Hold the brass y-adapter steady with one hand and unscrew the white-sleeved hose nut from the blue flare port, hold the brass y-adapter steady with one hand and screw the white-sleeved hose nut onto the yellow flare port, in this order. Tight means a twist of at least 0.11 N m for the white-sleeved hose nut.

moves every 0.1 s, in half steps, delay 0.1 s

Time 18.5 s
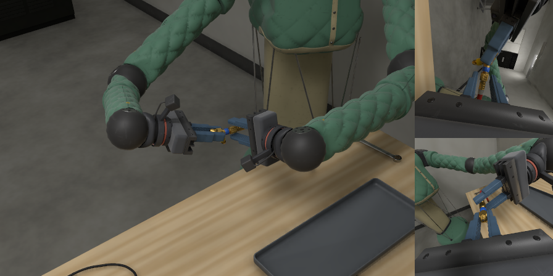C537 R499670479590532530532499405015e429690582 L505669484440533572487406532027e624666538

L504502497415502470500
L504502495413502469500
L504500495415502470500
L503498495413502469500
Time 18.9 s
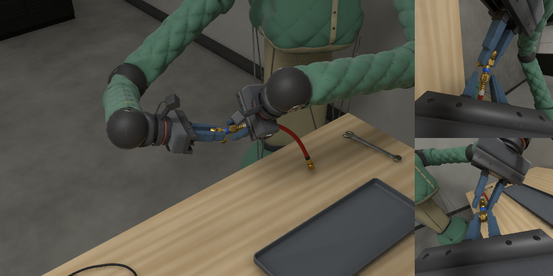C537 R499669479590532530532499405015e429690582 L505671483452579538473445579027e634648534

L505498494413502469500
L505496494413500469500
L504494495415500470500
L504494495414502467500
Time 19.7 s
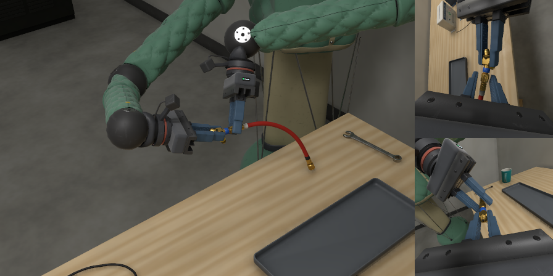C537 R499669479590532530532499405015e429690581 L506670480487575436476560576027e637609535

L503490499415500470500
L503490499423500471500
L502490501440500477500
L504492502460500485500
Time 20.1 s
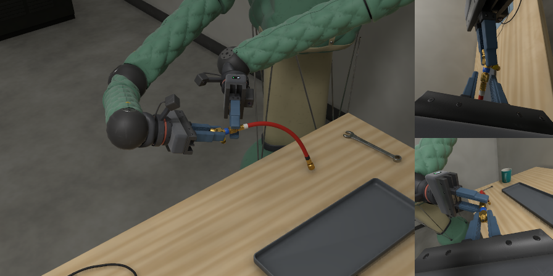C537 R499670479590532530532499405015e429690581 L506669479496528404493596528027e623600539

hold
L503494504496498500473
hold
L501496503500500500500
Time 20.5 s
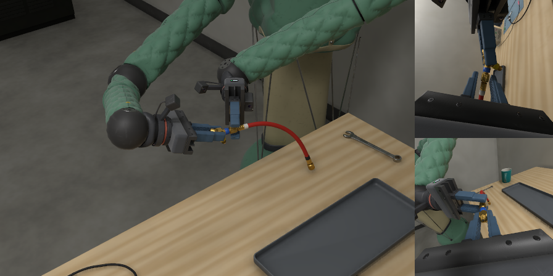C537 R499669479590533530532499405015e429690581 L506668479497511401498599511022e618599540

L502496501
hold
hold
L502496501505500503500
L502496501515500505500
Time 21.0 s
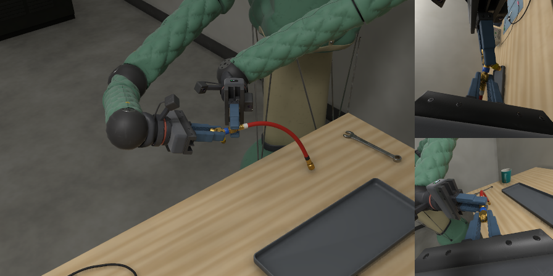C537 R499669479590532530532499405015e429691581 L506669479497511401499599511015e618599540

L503498504532498511500
L503502504553498519500
L503502504566498525500
L502502505569498527500
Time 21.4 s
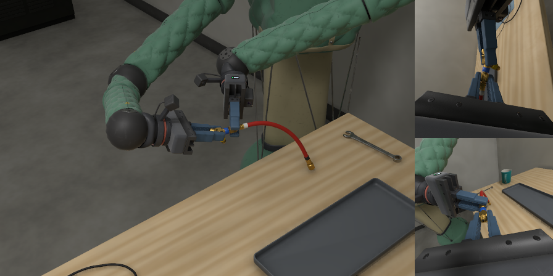C537 R499669479590531530532499405016e430691581 L506669479497533406492594533015e625600539

R501496503499498502500 L499502506569498527500
L499502506569498527500
L498502508569500527500
R500498504 L498500508571500528500
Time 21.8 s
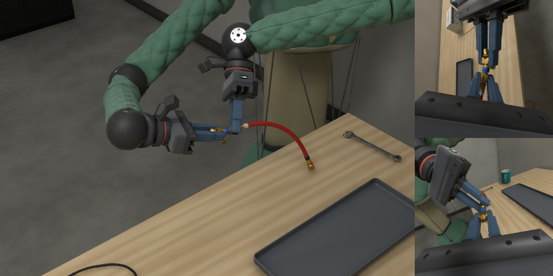C537 R499669479590531530532499405015e430691581 L506670480489573433477564573015e636609536

L499500511571498528500
L499498511571498528500
L499498511571498528500
L500496509570498525500
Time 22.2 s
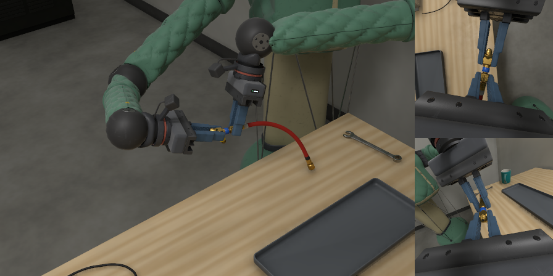C537 R499669479590532530532499405015e429691582 L506671481473594477469515594015e641623533

L500496509570498525500
L499494511570498525500
L501494512570498525500
L502492510570498525500
